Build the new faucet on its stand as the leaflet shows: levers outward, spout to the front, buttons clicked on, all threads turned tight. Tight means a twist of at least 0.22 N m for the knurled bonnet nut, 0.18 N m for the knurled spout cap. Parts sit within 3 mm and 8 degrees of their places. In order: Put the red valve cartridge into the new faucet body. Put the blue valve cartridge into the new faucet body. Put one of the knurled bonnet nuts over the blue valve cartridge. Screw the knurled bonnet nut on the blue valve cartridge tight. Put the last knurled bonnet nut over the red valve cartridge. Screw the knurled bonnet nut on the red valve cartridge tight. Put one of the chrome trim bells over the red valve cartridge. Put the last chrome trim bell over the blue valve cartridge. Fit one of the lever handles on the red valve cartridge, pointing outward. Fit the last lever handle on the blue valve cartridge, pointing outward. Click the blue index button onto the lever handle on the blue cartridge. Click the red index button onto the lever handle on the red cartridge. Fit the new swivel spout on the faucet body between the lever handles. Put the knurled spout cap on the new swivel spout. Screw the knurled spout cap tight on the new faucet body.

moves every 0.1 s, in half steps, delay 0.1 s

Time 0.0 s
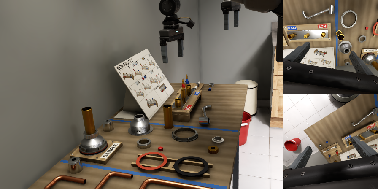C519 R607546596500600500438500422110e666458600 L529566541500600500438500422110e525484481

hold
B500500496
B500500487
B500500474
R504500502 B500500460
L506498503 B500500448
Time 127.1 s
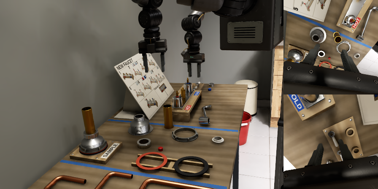C519 R564616630499600495411501546042e602510665 L505572529500600500598500479059e478477477

R498522497 L438450401e516480361
R497514500 L450460420e518490390
L463472443e515494425
L475482464e513486452
R501500502 L485488481e512482476
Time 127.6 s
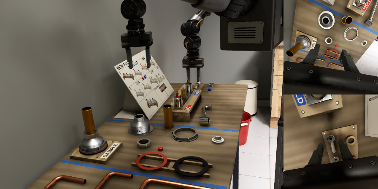C519 R563620630498600495407500537042e602514665 L493563510500600500598500479059e481474454

L491492489e510482487
hold
hold
hold
R499516498
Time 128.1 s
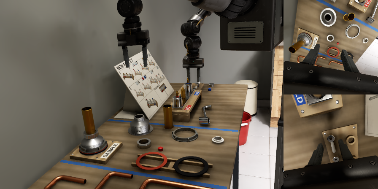C519 R563620630498600495407500538042e602514665 L491561507500600499598500479059e483472451

R499534498 L500500500
R500552497
R499554498500502500500
R499548498
R499538498
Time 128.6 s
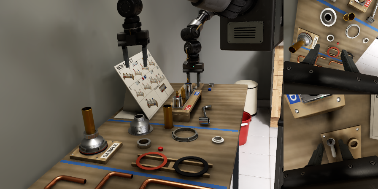C519 R563629629498600495408500538042e601522663 L491561507500600499598500479059e483472451

R502524499
R500514500
hold
hold
R500500500
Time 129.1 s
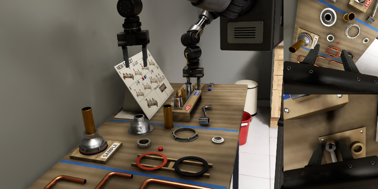C519 R563634629498600495408500539042e600524663 L491561507500600499598500479059e483472451

R500500500500500500460
R500500500500500500460
R502500499500500500460
hold
R500500500500500500473
R500500500
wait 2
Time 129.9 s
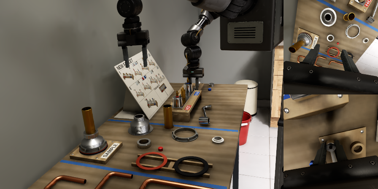C519 R563634629498600495408500539025e600524663 L491561507500600499598500479059e483472451

R500480500
R501458494500504500500
R505436474500522500500
R512428447500546497500
R517436418499576496500
R520452398501594494500
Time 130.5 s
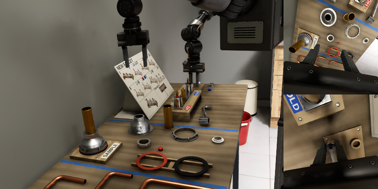C519 R564622623498600495417501556025e599518663 L491561507500600499598500479059e483472451

R521468387499602493500
R521470387498602494500
R516470391499606496500
R509468391499608496500
R498468393501610494500e400486413
